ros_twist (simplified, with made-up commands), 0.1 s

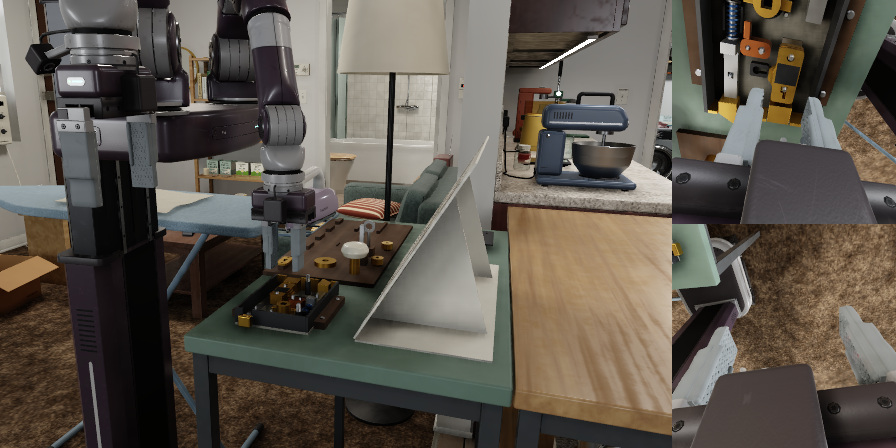R 189 -478 248, 1 1 -100, 0 -100 -1, 94. L 280 -170 69, 1 -1 -100, -100 10 -1, 36. Base. Camera 532 -983 352, -19 95 -25, 98 20 1

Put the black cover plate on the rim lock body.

right_twist: {linear: {x: 0.000, y: 0.000, z: 0.000}, angular: {x: 0.00, y: 0.00, z: 0.00}}
right_gripper: {position: 0.094}
left_twist: {linear: {x: 0.009, y: 0.228, z: 0.095}, angular: {x: 0.06, y: -0.02, z: -0.01}}
left_gripper: {position: 0.036}
cmd_vel: {linear: {x: 0.000, y: 0.000}, angular: {z: 0.00}}
